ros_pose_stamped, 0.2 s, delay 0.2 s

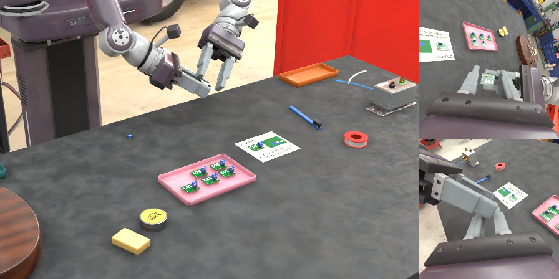R 550 0 973, 46 71 -53, 84 -55 -2, 24. L 562 13 995, 44 -71 -55, -45 -71 54, 44. Camera 1608 -882 1585, -67 57 -48, 64 77 2
right_pose: {position: {x: 0.5500, y: -0.0002, z: 0.9727}, orientation: {x: -0.773, y: -0.412, z: -0.421, w: 0.236}}
right_gripper: {position: 0.0239}
left_pose: {position: {x: 0.5618, y: 0.0133, z: 0.9952}, orientation: {x: 0.871, y: -0.132, z: 0.309, w: 0.359}}
left_gripper: {position: 0.0439}

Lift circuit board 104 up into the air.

right_pose: {position: {x: 0.5503, y: 0.0002, z: 0.9730}, orientation: {x: -0.773, y: -0.412, z: -0.420, w: 0.236}}
right_gripper: {position: 0.0143}
left_pose: {position: {x: 0.5642, y: 0.0160, z: 1.0000}, orientation: {x: 0.870, y: -0.132, z: 0.310, w: 0.359}}
